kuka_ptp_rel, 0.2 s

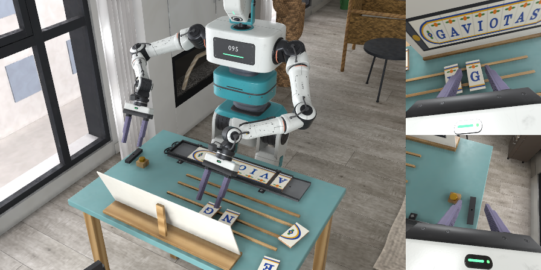R joints 46 65 -63 114 45 -61 47, 526 -302 80, 55 5 -84, 9 -100 0, 70. L joints 57 31 -64 77 38 -60 41, 685 196 67, 60 -5 -80, -7 -100 0, 70. Torso joints 400. Base. Camera 1783 928 1168, -71 -48 -52, -54 84 -4

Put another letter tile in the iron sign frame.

R: PTP_REL {A1 0.02, A2 -0.03, A3 0.00, A4 0.00, A5 -0.02, A6 -0.05, A7 0.01}
L: PTP_REL {A1 0.17, A2 -1.75, A3 0.12, A4 -1.63, A5 -1.63, A6 -1.11, A7 2.68}
